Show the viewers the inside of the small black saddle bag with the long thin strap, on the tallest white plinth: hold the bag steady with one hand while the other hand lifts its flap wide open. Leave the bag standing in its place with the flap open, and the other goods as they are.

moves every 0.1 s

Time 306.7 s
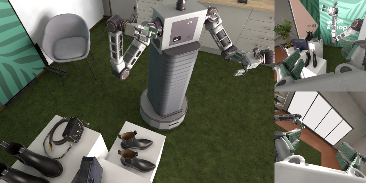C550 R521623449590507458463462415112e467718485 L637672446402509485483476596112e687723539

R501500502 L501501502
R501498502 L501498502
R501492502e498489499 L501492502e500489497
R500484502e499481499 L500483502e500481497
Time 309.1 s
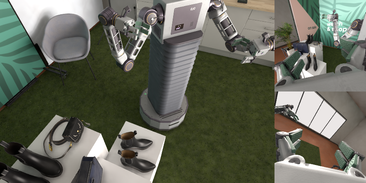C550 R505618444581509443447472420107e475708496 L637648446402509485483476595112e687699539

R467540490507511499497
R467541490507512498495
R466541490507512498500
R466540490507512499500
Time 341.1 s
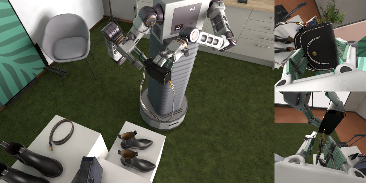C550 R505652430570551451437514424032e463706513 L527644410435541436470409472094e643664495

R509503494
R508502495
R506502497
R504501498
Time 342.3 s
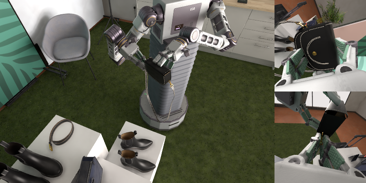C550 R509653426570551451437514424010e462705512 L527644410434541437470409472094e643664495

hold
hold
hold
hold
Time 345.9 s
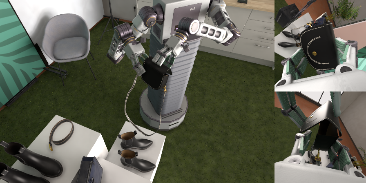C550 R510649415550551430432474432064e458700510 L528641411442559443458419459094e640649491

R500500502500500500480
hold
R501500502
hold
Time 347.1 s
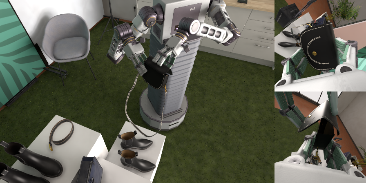C550 R509649414550551430431475433033e458700510 L528641411442559443458419459094e641650491

hold
hold
hold
hold
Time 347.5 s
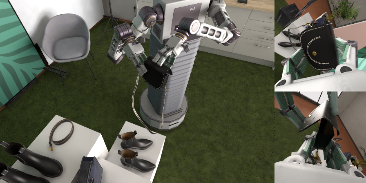C550 R509649414550551430431475433032e458700510 L528641411442559443458419459094e641650491

hold
hold
R503501503500498501496
R503501503500498501508
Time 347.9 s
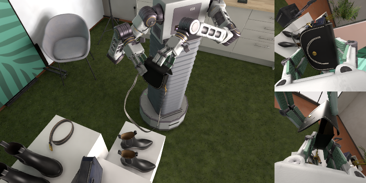C550 R509649414550551430431475432032e458700510 L528641411442559443458419459094e641650491

hold
hold
hold
hold
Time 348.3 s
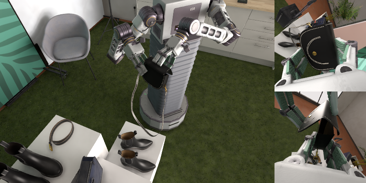C550 R509649414550551430431475432032e458700510 L528641411443559443458419459094e641650491

hold
hold
hold
hold
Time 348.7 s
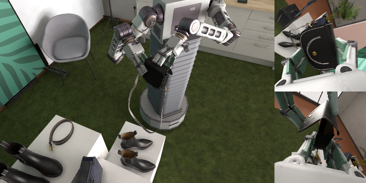C550 R509649414550551430431475432032e458700510 L528641411443559443458419459094e641650491

hold
hold
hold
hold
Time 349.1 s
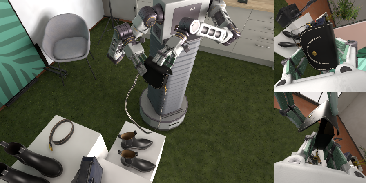C550 R509649414550551430431475432032e458700510 L528641411443559443458419459094e641650491

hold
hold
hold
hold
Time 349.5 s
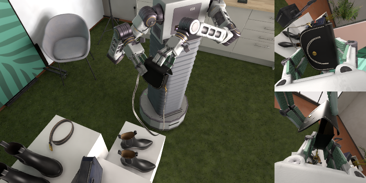C550 R509649414550551430431475432032e458700510 L528641411443559443458419459094e641650491

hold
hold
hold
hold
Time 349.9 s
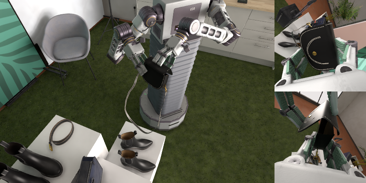C550 R509649414550551430431475432032e458700510 L528641411443559443458419459094e641650491

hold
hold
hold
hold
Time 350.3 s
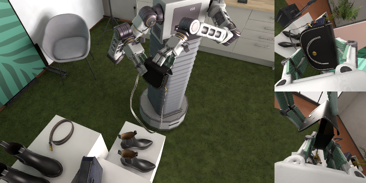C550 R509649414550551430431475432032e458700510 L528641411443559443458419459094e641650491

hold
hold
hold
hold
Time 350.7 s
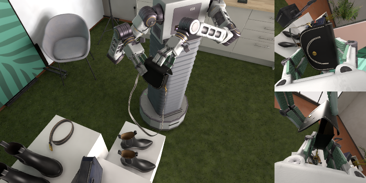C550 R509649414550551430431475432032e458700510 L528641411443559443458419459094e641650491

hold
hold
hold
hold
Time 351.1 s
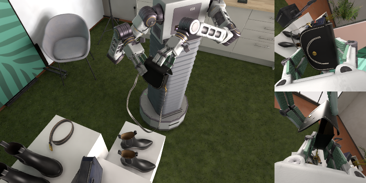C550 R509649414550551430431475432032e458700510 L528641411443559443458419459094e641650491

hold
L499499502499500500518
hold
R502500503499499501500
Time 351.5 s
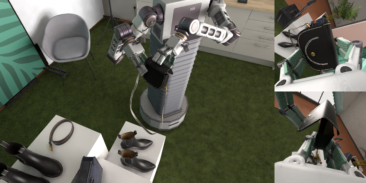C550 R510650415551552431432475431032e458700510 L528641411443559443458419459110e640649491

L501501502500500500500
L501501501
L497504497499500501500
L493507493
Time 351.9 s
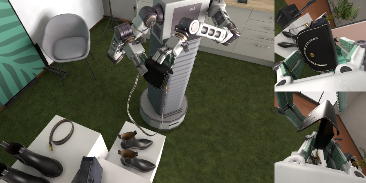C550 R510649415550551431432474431032e458700510 L527641410442558443458419460112e640650491

L492508493499500502500
L494506494498500502500
R500500502 L496504497
L498502500
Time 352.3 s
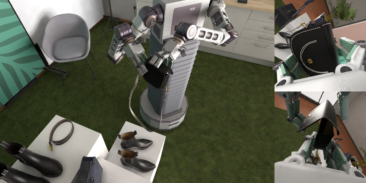C550 R510649415550551431432474431031e458700510 L524644407441556442460417461112e637651491

L503493504499498501500
L508485508498497502500
L511476510497496503500
L511472511497495503500
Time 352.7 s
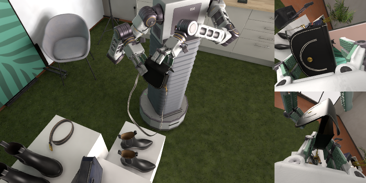C550 R510649415550551431432474431031e458700510 L526639409442553438463415462112e640650491

L510467510496493503500
L508464509496493503500e505479499
L505463506495493503500e505471499
L503462503495493503500e499468499
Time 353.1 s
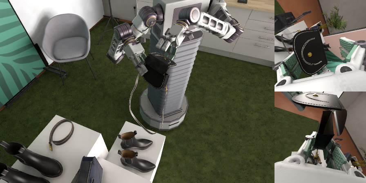C550 R510649415550551431432474431031e458700510 L529624411446547430471412464112e643642491

L499464499496494503500e495463500
L496466496498495502500e488465501
R501500502 L493471494499497501500e484470502
L491476493e482473503
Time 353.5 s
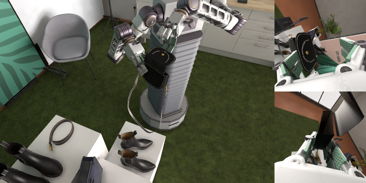C550 R510649415550551431432474431031e458700510 L528610409450543425476410465112e640629491

L491481493e482476503
L493487495e485481503
L497494499e491489502
L501497501
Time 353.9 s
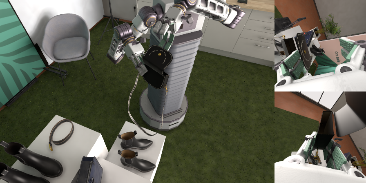C550 R510649415550551431432474431031e458700510 L524604406450543424476410465112e635621493

hold
hold
hold
hold
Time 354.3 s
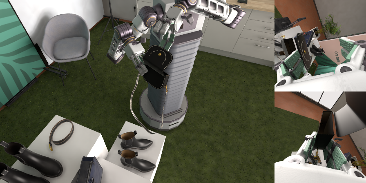C550 R510649415550551431432474431031e458700510 L525604406450542424476409465112e635621493

hold
hold
hold
hold
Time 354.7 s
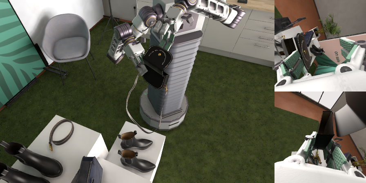C550 R510650415550551431432474431031e458700510 L524604406450542424476409465112e635621493

hold
hold
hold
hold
